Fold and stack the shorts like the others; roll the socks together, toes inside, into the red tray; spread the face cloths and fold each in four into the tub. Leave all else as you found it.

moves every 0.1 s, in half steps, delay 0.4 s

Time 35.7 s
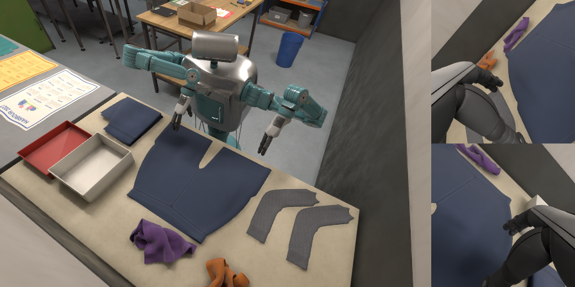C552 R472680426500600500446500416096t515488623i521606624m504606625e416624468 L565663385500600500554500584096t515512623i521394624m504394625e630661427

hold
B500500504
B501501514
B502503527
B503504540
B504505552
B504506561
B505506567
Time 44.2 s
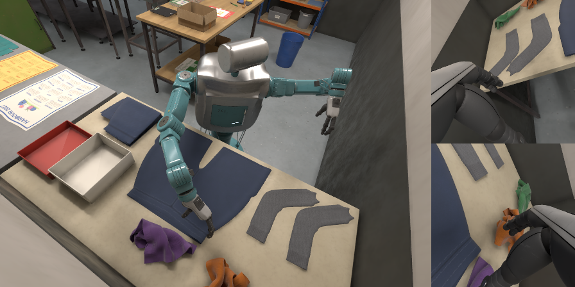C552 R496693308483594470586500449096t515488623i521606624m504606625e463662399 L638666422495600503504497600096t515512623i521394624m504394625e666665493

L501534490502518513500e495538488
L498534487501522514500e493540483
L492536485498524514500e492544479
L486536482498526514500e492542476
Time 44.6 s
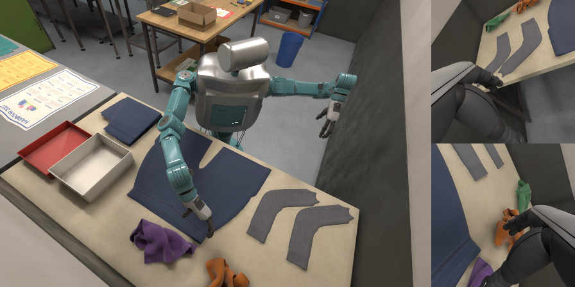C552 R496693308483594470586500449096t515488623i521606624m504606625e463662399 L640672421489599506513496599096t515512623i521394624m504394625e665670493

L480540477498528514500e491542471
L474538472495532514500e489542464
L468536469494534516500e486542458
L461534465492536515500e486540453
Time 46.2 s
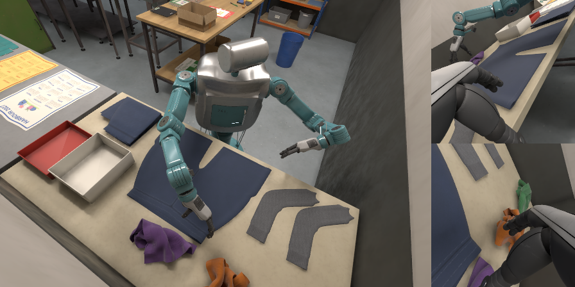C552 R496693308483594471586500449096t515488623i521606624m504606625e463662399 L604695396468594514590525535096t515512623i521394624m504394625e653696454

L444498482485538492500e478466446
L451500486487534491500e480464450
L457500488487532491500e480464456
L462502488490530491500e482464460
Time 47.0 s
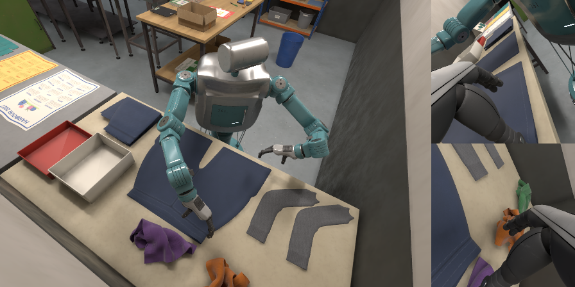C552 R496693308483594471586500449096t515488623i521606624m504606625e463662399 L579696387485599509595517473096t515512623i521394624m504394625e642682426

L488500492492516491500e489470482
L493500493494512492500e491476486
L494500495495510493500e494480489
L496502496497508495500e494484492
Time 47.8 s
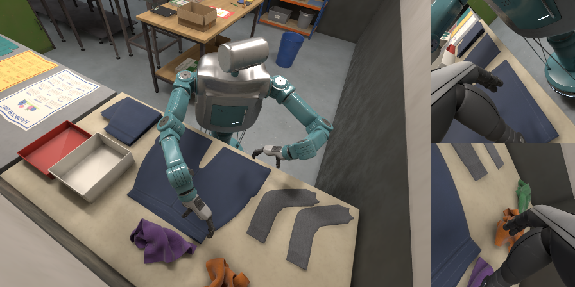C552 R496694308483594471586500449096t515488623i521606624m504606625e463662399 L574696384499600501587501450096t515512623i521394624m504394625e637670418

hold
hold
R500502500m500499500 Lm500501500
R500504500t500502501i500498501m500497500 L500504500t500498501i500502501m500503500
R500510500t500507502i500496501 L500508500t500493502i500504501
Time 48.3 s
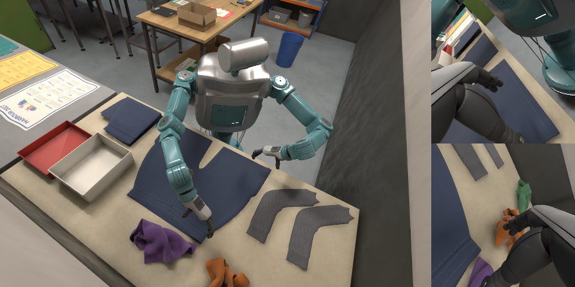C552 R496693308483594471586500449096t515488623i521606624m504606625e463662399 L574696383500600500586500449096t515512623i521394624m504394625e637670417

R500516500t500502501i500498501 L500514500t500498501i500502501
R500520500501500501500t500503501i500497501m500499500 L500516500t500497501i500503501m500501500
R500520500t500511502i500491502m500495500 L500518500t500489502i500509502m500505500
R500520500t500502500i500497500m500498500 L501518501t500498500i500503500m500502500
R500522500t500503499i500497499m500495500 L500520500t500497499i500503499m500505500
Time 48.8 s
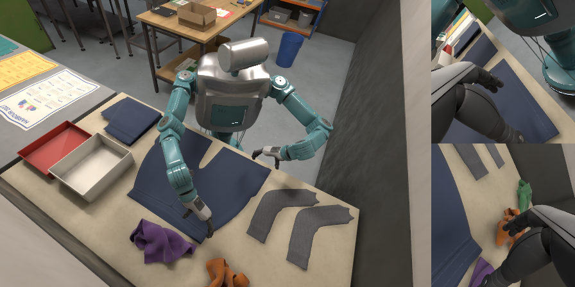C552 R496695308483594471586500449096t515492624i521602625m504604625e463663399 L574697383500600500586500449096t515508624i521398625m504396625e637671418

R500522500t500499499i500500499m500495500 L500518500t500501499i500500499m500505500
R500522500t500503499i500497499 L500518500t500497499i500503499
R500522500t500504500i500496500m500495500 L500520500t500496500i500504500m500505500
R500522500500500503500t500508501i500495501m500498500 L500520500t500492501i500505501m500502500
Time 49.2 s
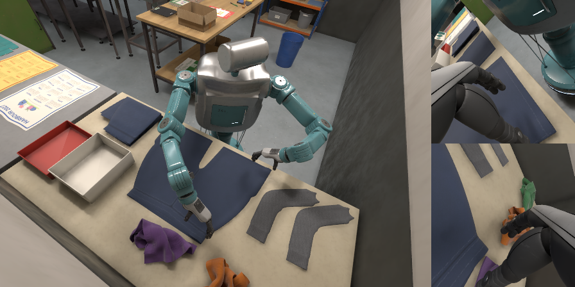C552 R496700308482594471586501449087t515497625i521597626m504600625e463665399 L574701383500600500586500449087t515503625i521403626m504400625e637673418

R500522500t500522500i500486501m500492500 L500518500t500478500i500514501m500508500
R500522500t500504500i500495500m500496500 L500518500t500496500i500505500m500504500
R500522500t500501499i500499499m500495500 L500520500t500499499i500501499m500505500
R500520500t500496499i500500499m500495500 L500520500t500504499i500500499m500505500e503500503
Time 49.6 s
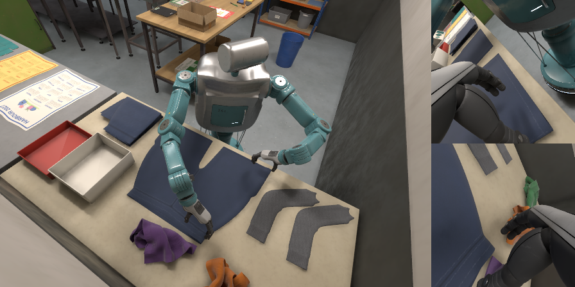C552 R496704308482594471586501449078t515501625i521593625m504594625e463668400 L574705383500600500586500449078t515499625i521407625m504406625e638675419

R500520500t500506500m500498500 L500516500t500492500i500503500m500503500
R500518500t500501500i500498500m500498500 L500512500t500499500i500502500
R500512500t500503500i500498500m500499500 L500510500t500496500i500503500m500502500
R500506500t500498500i500499500m500497500 L500506500t500503500i500501500
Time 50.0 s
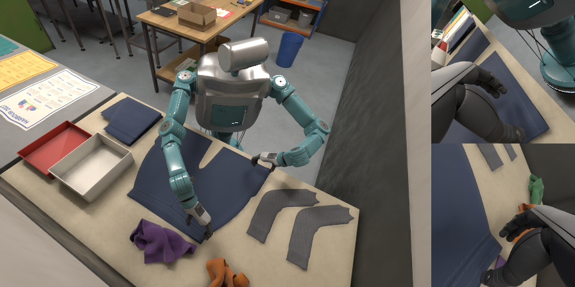C552 R496709308481594471586502449065t515508625i521588626m504589625e463669400 L574709383500600500586500449065t515492625i521412626m504411625e638676420

hold
hold
Li500499500
Lt500501500
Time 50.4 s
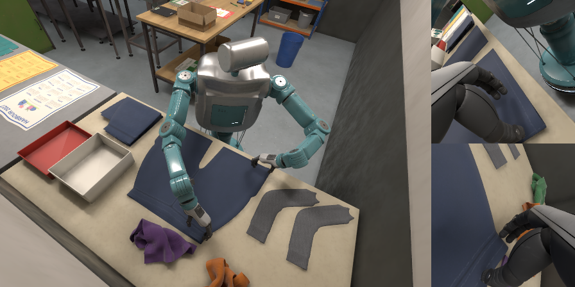C552 R496712308481594471586502449060t515511624i521585625m504587625e464671400 L574712383500600500586500449058t515488624i521416625m504414625e638676420

L500502500
R500504497 L500504500
R500506497 L500506500
R500506497 L500506500
R499506499 L500506500
R499506499 L500506500
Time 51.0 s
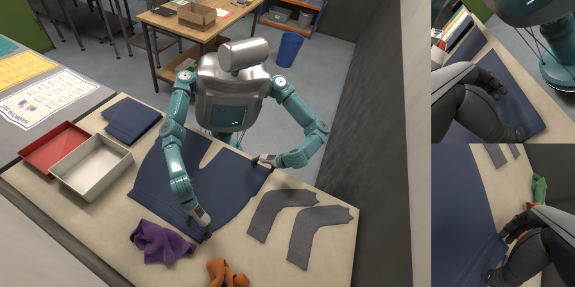C552 R496712308481594471586502449059t515510625i521584625m504584625e464671400 L574712383500600500586500449060t515490625i521416625m504415625e638677420

R499506499 L500506500
R499506499 L500506500
R499508499 L500506500
R500508497 L500506500
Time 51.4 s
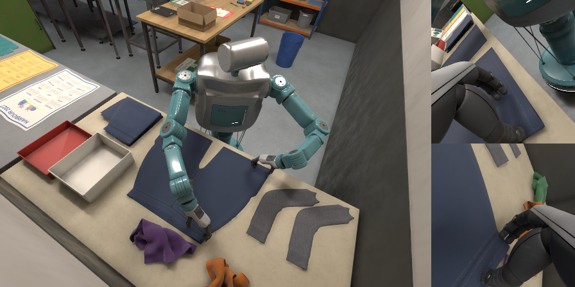C552 R496713308481594471586502449059t515510625i521584625m504584625e465671400 L574713383500600500586500449060t515490625i521416625m504415625e638677420

R500508497 L500506500
R499506499 L500506500
R497506497501500501500 L500506500
hold
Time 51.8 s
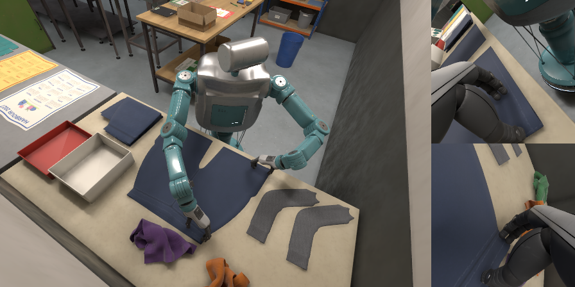C552 R496715308481594471586502449059t515510625i521584625m504584625e465671400 L574715384500600500586500449060t515490625i521416625m504415625e638678420

L501504499
R497506500
hold
hold
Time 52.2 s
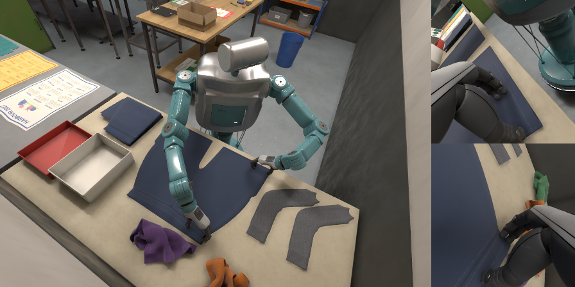C552 R496715307481594471586502449059t515510625i521584625m504584625e467670400 L574715384500600500586500449060t515490625i521416625m504415625e638678421

R497506500500500500500 L500504500
R497508500497500495500 Li500501500m500501500
R496508499494500492500 L500506500
Ri501501501
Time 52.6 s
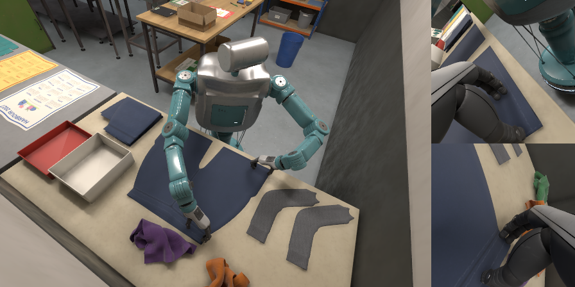C552 R496715307481594471586502449059t515510625i521584625m504584625e467670400 L574715384499600500586501449060t515490625i521415625m504415625e638678421

R496508499500502497500t500502500i500498501m500498500 Lt500498500i500502500m500502501
Rt500508500i500494500m500497500 Lt500491500i500506500m500503500
R496510499t501519498i499487499m500494499 L499506499t501480498i500513499m500507499
R494510500t502533493i499478496m500489498 L497508500t502466493i500523497m500512498
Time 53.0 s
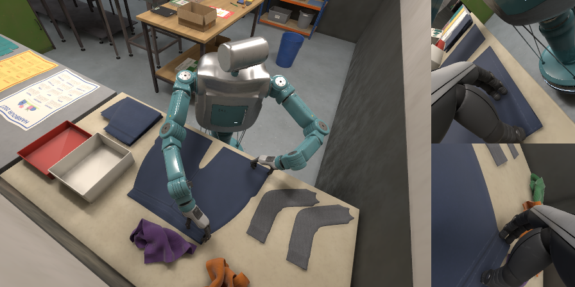C552 R496715307485594468586497449060t515510624i521584625m504584625e464673401 L574715384499600500586501449059t515491625i521416625m504416625e638678421

R494510500t504540488i499474494m500485497 L499506501t503464489i499526494m500515497
R496508502t503528491m500486498 L497506503t502478493i500519496m500512499
R493506502t501512497i500490498 L497504503t501493498i500509498m500508500
Rt500498501i500498500m500498500 L495504503t500504502i500500501m500502501
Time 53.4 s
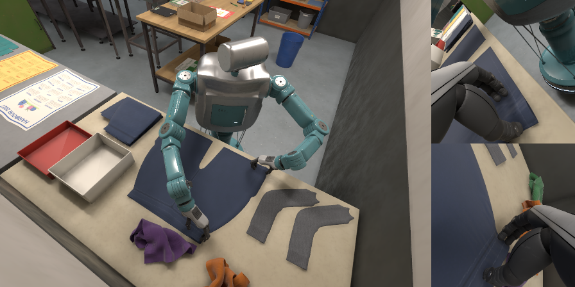C552 R495715307485594469586496449037t515524623i521573625m504578624e463674401 L573716384499600500586501449034t516473623i521426625m504423624e638679421

R493506502t499487505i501505502m500504502 L495504503t499513504i500494502m500497501
R492506503t498478506i501511503m500508503 Lt499522505i500487503m500492502
R492506503i501509502m500504502 L496504502t499517505i501490503m500496502
R493508502t499484503i500509502m500502501 L495504503t499511502i501489502m500495502
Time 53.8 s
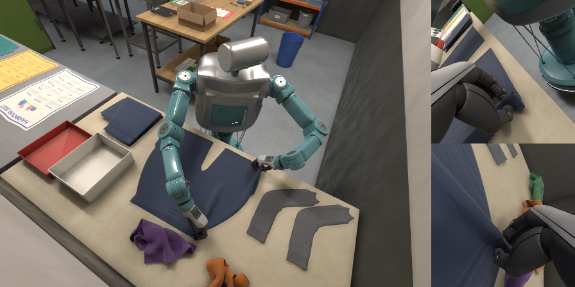C552 R494716308486594469586496449005t517544618i520562623m504565623e462675401 L573716384500600500586500449005t517457619i521440622m504434623e638679421

R493510502i500503501m500498500 L495506503t500502501i501494502m500500502
R492510503t501493501 L495508503t500499500i500494501
Rt502500501i500498500m500497500 L495508503t500496500i500499501m500501501
R492512503t502507499i500495499 L495508503t500493499i500502500m500501500
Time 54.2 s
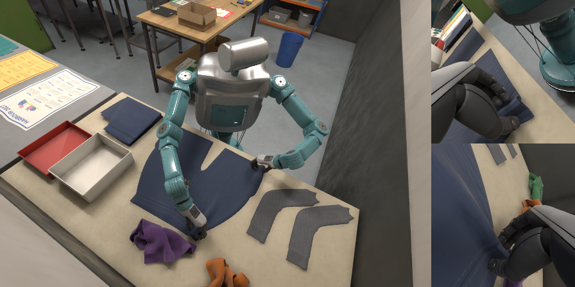C552 R493715308486594468586495449029t514526624i521570625m504571625e460675402 L572716385500600500586500449029t515476624i521433625m504430625e638679420

R490512502t503522495i500486496m500495498 L495506503t501481495i500510497m500505498
R490512502t505535487i499477493m500490496 L495506503t503469489i499519494m500510497
R493512502t506537484i499475491m500488495 L496506502t504465484i499522491m500512496
R495508503m500490496 L496504502i499518493m500510497
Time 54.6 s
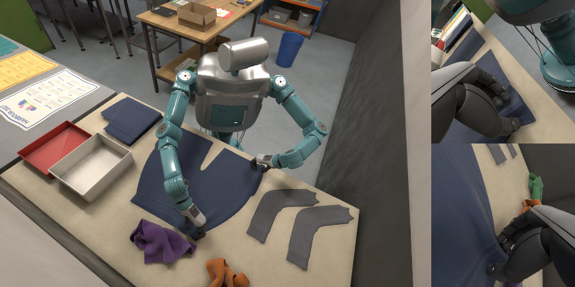C552 R493715309486594468586495449034t513522625i521572626m504569625e459676402 L571715385499600500586501449028t515475624i521432625m504431625e637679420

R492508503i500482493m500491498 L495504503t503476488i500518493m500508498
R490510502t504523488i500481492m500491497 L495506503i500519492
R490510502t504524488i500479492m501490497 L495506503t504475487i500520492m501508497
R492512503t504525487i499478491m501489496 L495506503t503474486i499521491m501509497
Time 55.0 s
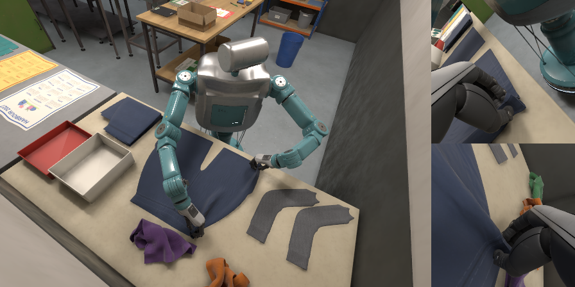C552 R492716309486594468586495449003t516543620i520560623m504562622e457677402 L570716386500600500586500449001t516457620i520442622m504441622e637679420

R492512503t504526486 L495508503i500522491
R492514503i496478490m500488495 L495508503t504472485i499522490m500509496
R492516503t502528485i494479491 L495508503i498523490m500510496
R490514505m500488495 L495506503t502471484
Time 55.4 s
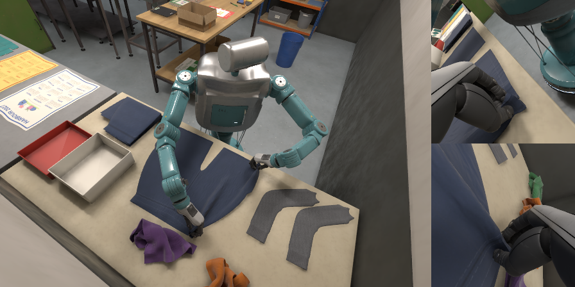C552 R491716309486594468586495449002t517543620i522560624m504561623e457677403 L569716386500600500586500449000t516457620i520442623m504442623e637679420

R489514503i496477490 Lt502470483
Rt502529484m500487495 L496508502i497524489m501509496
R493514502 Lt503469483
Ri497476489 L497506500i498524488
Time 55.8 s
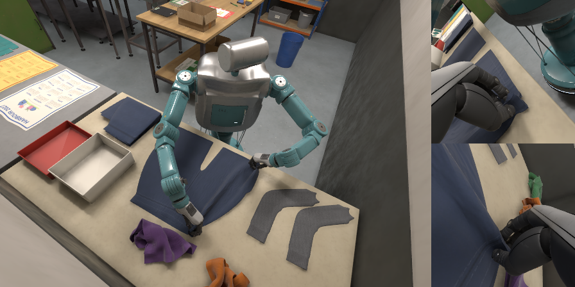C552 R490715310487594468586495449002t518543621i525559624m504560624e455677403 L568716387500600500586500449000t518457621i522443624m504445623e636679420

Rt504530484 Lt503468482i498524488m500510495
R494512500m502488494 Lt503468482i498525488
Ri500475488
Rt505531483i500474488m502487494
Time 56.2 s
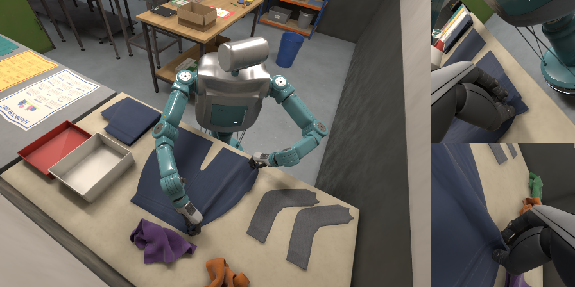C552 R490715311487594468586495449001t516542621i521559625m503558624e454678403 L567716387500600500586500449000t517457622i522443625m505445624e636680420

hold
Lt504467481i499526487
hold
L499506499
R494510500 L499502499500500497500
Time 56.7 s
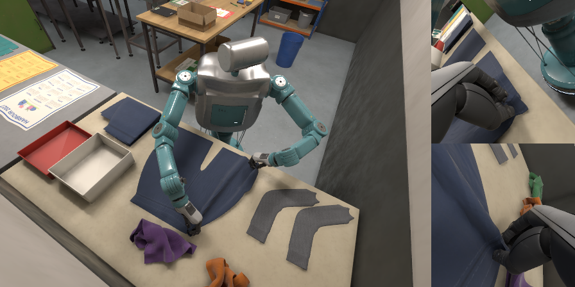C552 R489715311486594468586495449001t516543622i521559625m504559625e454678403 L567715387500600500586500449000t517457622i521443625m504446624e636680420

R494506500500500500500 L497496500498500496500
R493500502497500497500 L492484503497500495500
R492492503497500495500 L486472506497500495500m501510495
R492484503497500495500m500486494 L481462510495500493500
R492480503497500495500t504532482 L477460511495500493500
R493482502495500493500i498473487 L475458513495500493500
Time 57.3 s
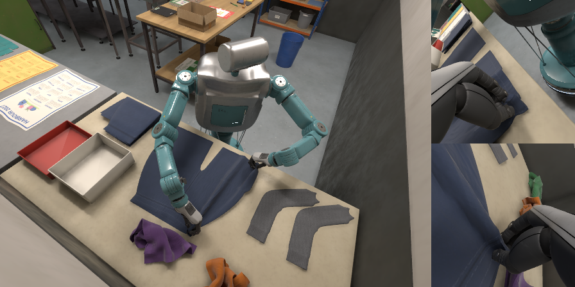C552 R489715311487594468586495449001t516543622i521559625m504558625e454678404 L567715387501600500586499449000t517457622i520443625m504446624e636679419

R493484502497498492500 L472460513497500495500
R492484503495498490500m502486493 L471462514497500492500
R492484503494498489500i497473487 L468466515497498492500
R492486503492498488500 L466468518495498493500
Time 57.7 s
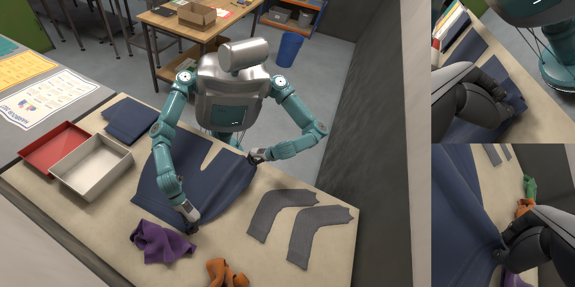C552 R488712311490593466586490449001t516543622i521559625m503558625e450679405 L564708389506600496586493449000t517457622i520442625m505445624e634676417

R492488503494498489500 L466468518495498493500
R492490503495500490500t504533481 L464470516495498493500
R492488503495500490500 L464472516497498495500
R492490503495498490500 L463472518498500493500
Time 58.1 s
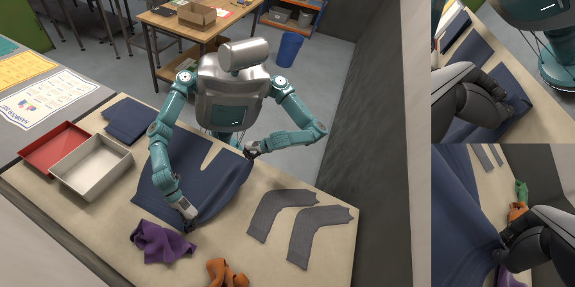C552 R486708312498592461585481451001t517542622i522559626m505558625e445681407 L557699392512599493586486450000t517457622i520442625m505445624e628670412

R493490502495498490500 L463472518498500493500
R493490502495498493500 L463472518497498495500e466468484
R493490502495498493500 L463474518496498496500
R493492502495500493500 L467476516496498496500
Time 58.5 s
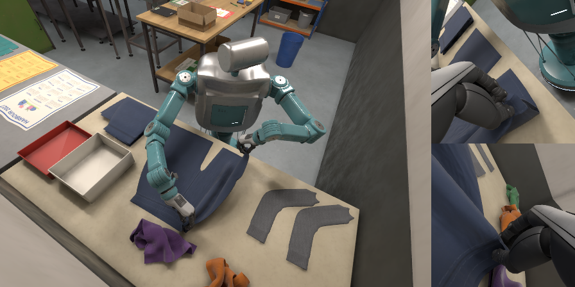C552 R485706312505590458584473453001t517543622i522559626m505558625e442683409 L549692396517598491585481452000t517457622i520442625m505445624e621665408

R495492503497500495500 L471478514498500496500
R497494503498500496500 L481484510500500497500
L488492505
L495496503
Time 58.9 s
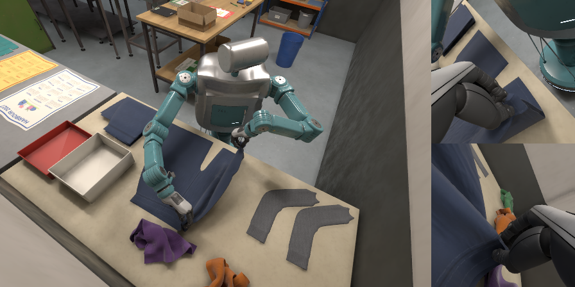C552 R484704313510589455583467455001t517543622i522559626m505558625e441684410 L543687399521597489585476453000t517457622i520442625m505445624e616660405

hold
hold
hold
hold
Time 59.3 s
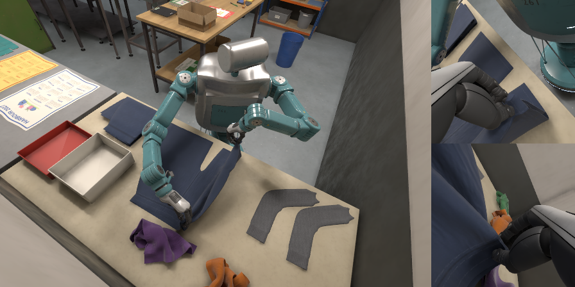C552 R483702313513588454582464455001t516543622i522559626m505558625e440685411 L538684402523597488585474453000t517457622i520443625m505445624e611657404

hold
B498497500
B493488500
L499500501499500499500 B485475500
B478464500
B473456500
R497500500 B471452500
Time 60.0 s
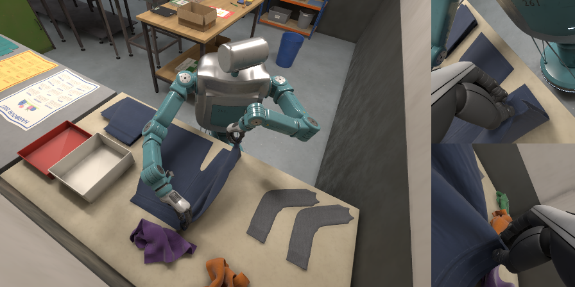C552 R483702314513588454582464455001t516543622i522559626m505558625e438685412 L537684402523597488585474453000t517457622i520443625m505445624e609657405

B471451500
B473455499
B478463500
B484474500
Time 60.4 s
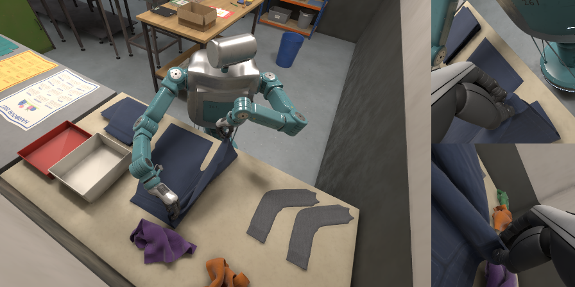C552 R468702322513588454582464455001t516543622i522559626m505558625e425685420 L523684410523596487584474453000t517457622i520443625m505445624e596657412

B492486500
hold
hold
L501500499
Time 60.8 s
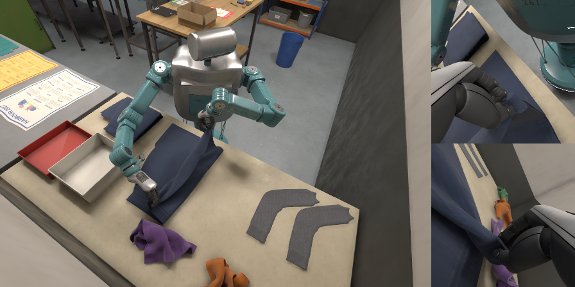C552 R447702333513588453582464455001t516543622i522559626m505558625e405685431 L502683422523596487584473453000t517457622i520442625m505445624e575657423

hold
hold
hold
hold
